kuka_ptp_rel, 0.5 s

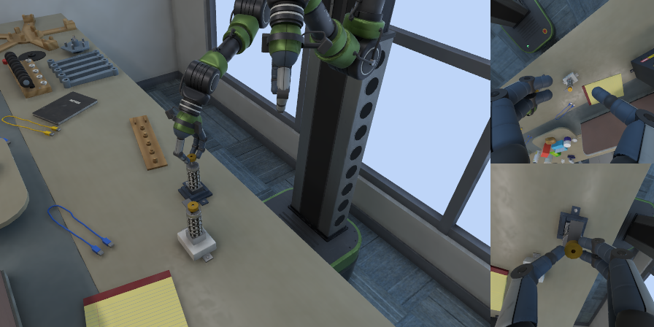R joints -30 6 77 -11 -46 -164, 500 -2 150, -2 -3 -100, -95 -31 3, 19, tips 0 -19 145, 12 18 146, -12 18 146. L joints 5 3 135 -28 -106 -150, 443 302 458, 0 0 -100, 64 77 0, 55, tips 0 37 134, 12 -35 135, -12 -36 135. Torso joints 833. Base. Camera 904 810 848, -46 -62 -63, -81 59 1

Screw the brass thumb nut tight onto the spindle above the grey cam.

R: PTP_REL {A1 0.12, A2 0.21, A3 -1.42, A4 -0.14, A5 1.21, A6 0.18}
R: GRIP(4.2)
L: GRIP(55.1)
